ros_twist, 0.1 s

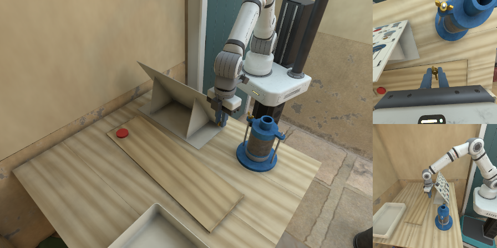R 572 299 215, 0 1 -100, -14 99 1, 15. Base. Camera 1021 757 778, -41 -62 -67, -84 55 0

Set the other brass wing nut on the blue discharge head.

twist: {linear: {x: -0.155, y: 0.165, z: 0.015}, angular: {x: 0.01, y: 0.04, z: 0.33}}
gripper: {position: 0.000}
cmd_vel: {linear: {x: 0.000, y: 0.000}, angular: {z: 0.00}}
